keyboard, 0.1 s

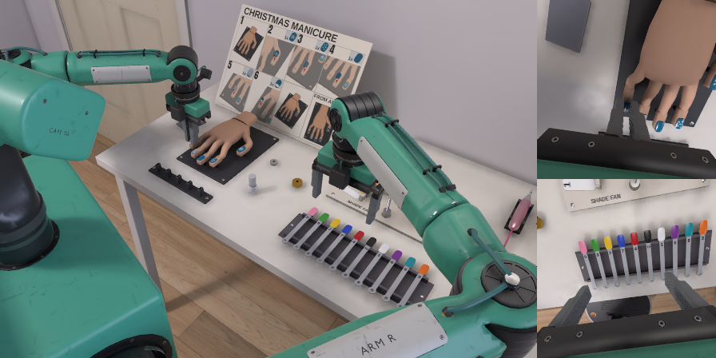R 147 651 657, -1 100 1, 81 1 -59, 110. L -200 738 989, -1 100 -1, 80 0 -61, 9. Base. Camera 793, 0 67 75, 100 0 0

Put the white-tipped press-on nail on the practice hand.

L> f3 x2
